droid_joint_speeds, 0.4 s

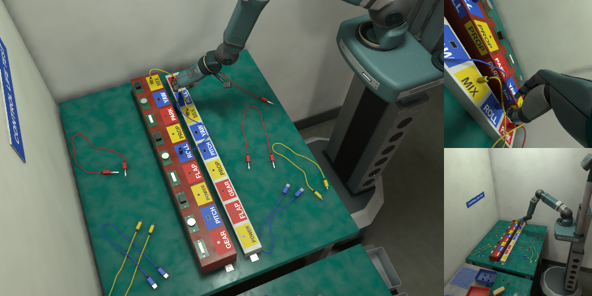R joints 23 59 102 -33 -33, 626 -247 106, 16 -42 -89, 99 5 15, 16, tips 15 24 124, 15 68 125, 6 44 77. Torso joints 783. Base. Camera 879 729 1226, -21 -51 -83, -92 38 0

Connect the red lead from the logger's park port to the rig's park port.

[-0.01, -0.10, 0.08, 0.01, 0.00, 0.86, 0.000, 0.000, 0.000, 0.000, 0.000, 0.000, 0.000, 0.002, -0.003, 0.000, 0.000, 0.000, 0.000]
